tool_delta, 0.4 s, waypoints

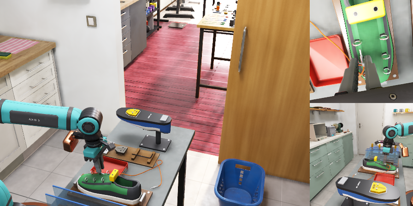R -224 888 1021, 8 100 -3, -33 0 -94, 12. Camera 1851, 0 50 87, 100 0 0

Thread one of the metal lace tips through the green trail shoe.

R508501516500505500500
